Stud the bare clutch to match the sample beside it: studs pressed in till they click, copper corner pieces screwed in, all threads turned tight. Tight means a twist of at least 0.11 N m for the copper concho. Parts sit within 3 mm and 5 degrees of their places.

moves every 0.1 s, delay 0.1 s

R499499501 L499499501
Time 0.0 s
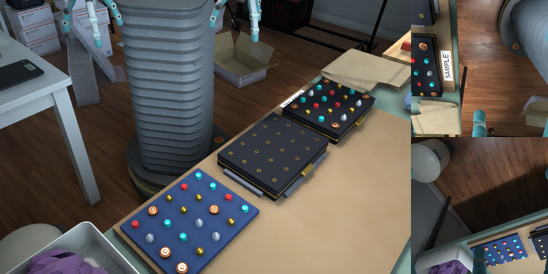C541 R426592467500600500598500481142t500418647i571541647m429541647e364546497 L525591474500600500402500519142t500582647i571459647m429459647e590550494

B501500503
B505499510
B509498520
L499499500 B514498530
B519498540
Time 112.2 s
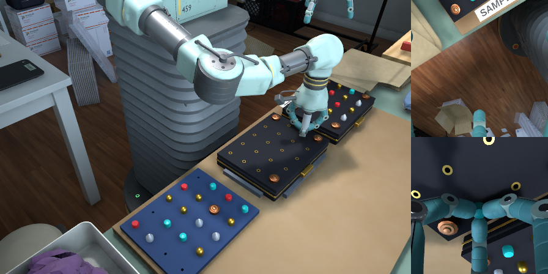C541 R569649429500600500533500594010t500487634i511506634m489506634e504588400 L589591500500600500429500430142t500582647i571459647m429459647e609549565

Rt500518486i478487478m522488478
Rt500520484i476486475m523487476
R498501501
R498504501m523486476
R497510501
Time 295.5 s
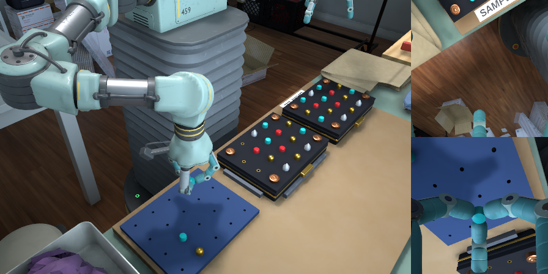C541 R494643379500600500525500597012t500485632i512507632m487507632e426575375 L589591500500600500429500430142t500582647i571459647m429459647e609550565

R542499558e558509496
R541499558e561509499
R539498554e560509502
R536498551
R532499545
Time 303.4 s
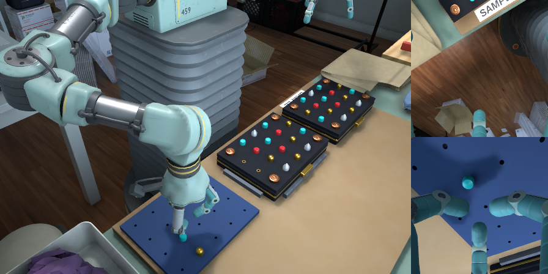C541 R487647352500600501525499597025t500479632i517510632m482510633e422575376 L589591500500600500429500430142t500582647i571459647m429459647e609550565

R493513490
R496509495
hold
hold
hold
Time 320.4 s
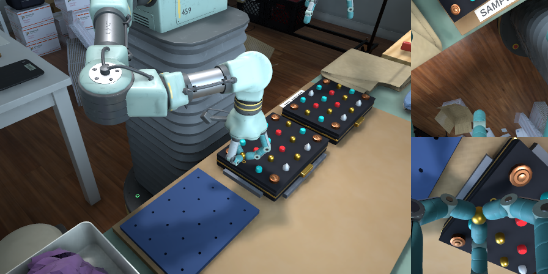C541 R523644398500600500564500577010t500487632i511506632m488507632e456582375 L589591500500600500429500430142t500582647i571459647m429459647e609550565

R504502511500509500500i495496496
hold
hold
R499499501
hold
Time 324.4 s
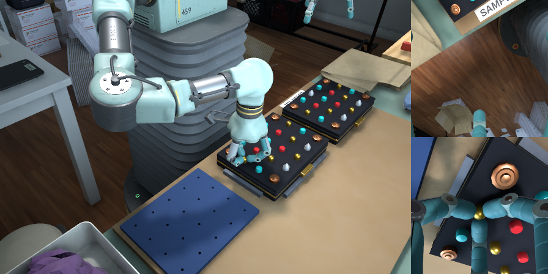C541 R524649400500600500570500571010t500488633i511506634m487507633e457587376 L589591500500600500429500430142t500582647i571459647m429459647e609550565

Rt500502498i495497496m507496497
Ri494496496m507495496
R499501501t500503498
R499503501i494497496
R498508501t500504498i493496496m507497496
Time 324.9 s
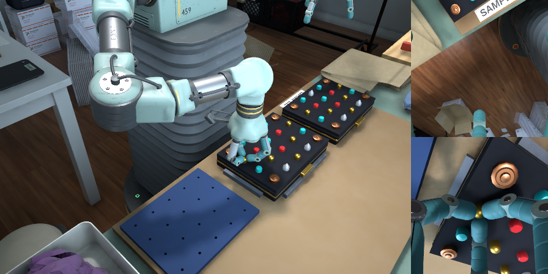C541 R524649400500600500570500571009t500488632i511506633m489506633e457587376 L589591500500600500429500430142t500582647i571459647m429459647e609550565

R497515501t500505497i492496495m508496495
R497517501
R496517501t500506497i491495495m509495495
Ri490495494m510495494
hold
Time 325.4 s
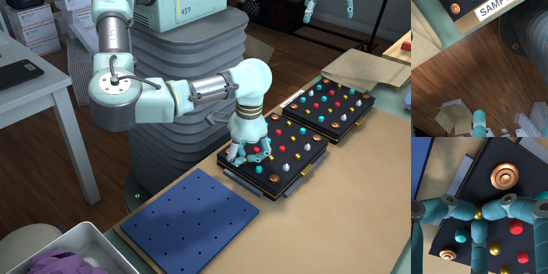C541 R524650400501600500570499571009t500487631i511506631m488506631e457587376 L589591500500600500429500430142t500582647i571459647m429459647e609550565

Rt500508497i489494494m511494494
hold
Ri487493494m512493494
R497510501t500504498i493496497m507496497
R498501500t500500499i499500500m501500500
R498489500t500498500i501501500m499501500
R498476500t500497500i502502500m498502500
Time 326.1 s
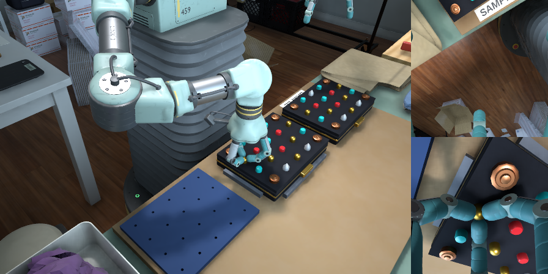C541 R524650400501600500570500571010t500487630i511506630m488506631e458587376 L589591500500600500429500430142t500582647i571459647m429459647e609550564

R497458499t500495500i504502500m496502500
R495441497t500496501i505503501m496502501
R490434492t500492502i508505502m492504502
R485436485t500487502i512507501m488507501
R481444480i511506501m490506501
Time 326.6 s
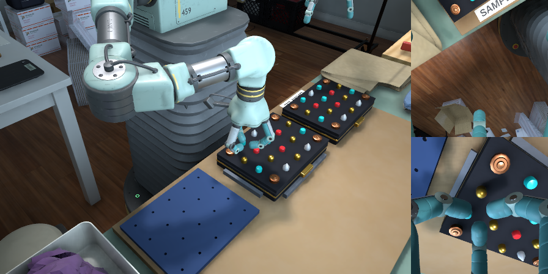C541 R522632399500600500570500571025t500479632i517510632m482510632e456575373 L589591500500600500429500430142t500582647i571459647m429459647e609550565

R478453477
R478462478
R479468480
R483475483m499501500
R487480487
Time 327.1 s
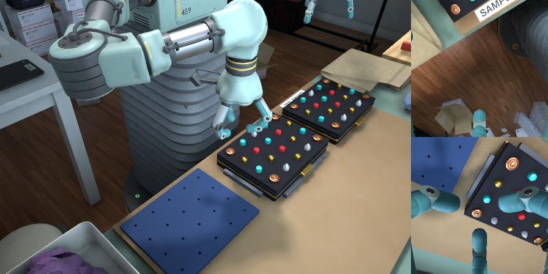C541 R514615390500600500570500571045t500469632i527515632m474515632e446565372 L589591500500600500429500430142t500582647i571459647m429459647e609550565

R491487491
R494492495
hold
hold
hold
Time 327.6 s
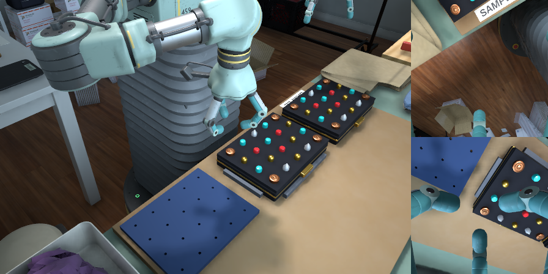C541 R511611387500600500570500571045t500469632i527515632m473516633e443563372 L589591500500600500429500430142t500582647i571459647m429459647e609550565

hold
hold
hold
hold
hold
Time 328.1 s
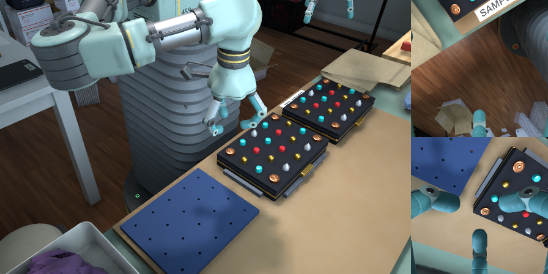C541 R511611387500600500570500571045t500469632i527515632m473516633e443562372 L589591500500600500429500430142t500582647i571459647m429459647e609550565

hold
hold
hold
hold
hold
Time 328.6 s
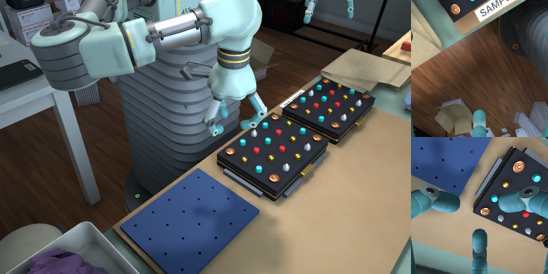C541 R511611387500600500570500571045t500469632i527515632m473516633e443562372 L589591500500600500429500430142t500582647i571459647m429459647e609550565

done
